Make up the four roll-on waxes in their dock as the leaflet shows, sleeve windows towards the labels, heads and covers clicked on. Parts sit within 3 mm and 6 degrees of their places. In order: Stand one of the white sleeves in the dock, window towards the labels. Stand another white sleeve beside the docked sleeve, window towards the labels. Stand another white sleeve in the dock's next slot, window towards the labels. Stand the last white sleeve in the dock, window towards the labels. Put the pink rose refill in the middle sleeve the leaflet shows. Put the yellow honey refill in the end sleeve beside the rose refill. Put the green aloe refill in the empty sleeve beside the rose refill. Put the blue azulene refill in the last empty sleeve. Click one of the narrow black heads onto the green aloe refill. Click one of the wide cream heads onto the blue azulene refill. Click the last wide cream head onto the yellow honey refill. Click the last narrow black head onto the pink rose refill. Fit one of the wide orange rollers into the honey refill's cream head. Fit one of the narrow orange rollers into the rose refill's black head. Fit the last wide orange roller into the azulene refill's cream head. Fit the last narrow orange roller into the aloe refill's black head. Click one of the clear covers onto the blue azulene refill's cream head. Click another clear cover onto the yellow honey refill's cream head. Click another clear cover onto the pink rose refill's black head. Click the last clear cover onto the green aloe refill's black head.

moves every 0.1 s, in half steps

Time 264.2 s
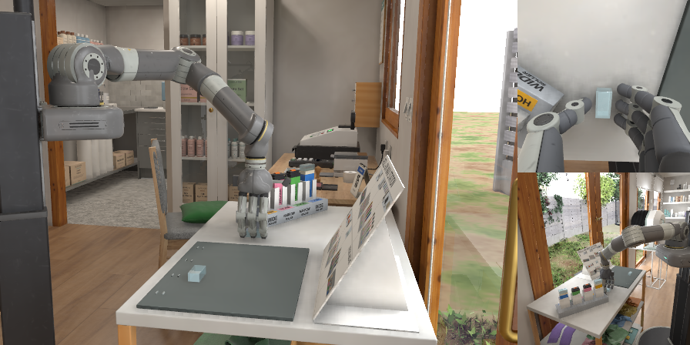C510 R495605609500600497487497401041t500467675i530531678m500531678r470531678e435488673

Rt500504500i500495500m500496500r500496500
Ri500495500r500496500
Rt500504500i500495500m500496500r500496500
Rt500504500i500495500m500496500r500496500
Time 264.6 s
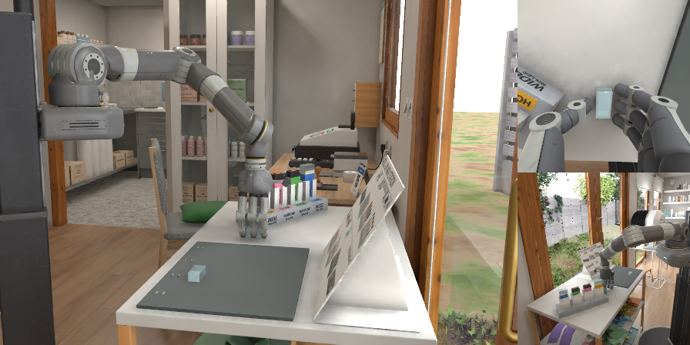C510 R495605609500600497488497401033t500471675i530526678m500527678r470527678e435488673

Rt500504500i500495500m500496500r500496500
Rt500504500i500495500m500496500r500496500
Rt500504500i500495500m500496500r500496500
Rt500499501i500495500m500496501r500496501
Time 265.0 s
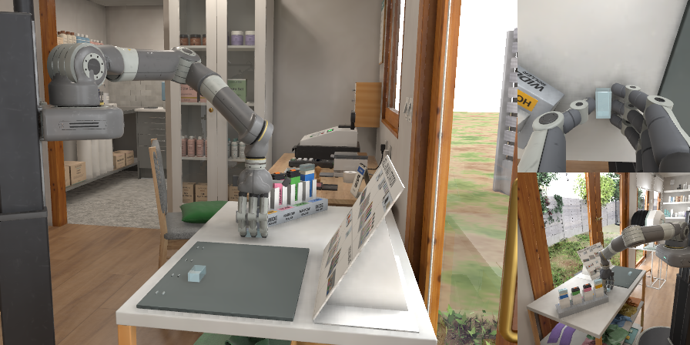C510 R495605609500600497488497401025t500474676i530521678m500523678r470523678e435488673

Rt500499500i500499499m500501500r500501500
Rt500508497i500496498m500497499r500497499
Rt500518493i500493497m500493497r500493497
Rt500524490i500489496m500489496r500489496
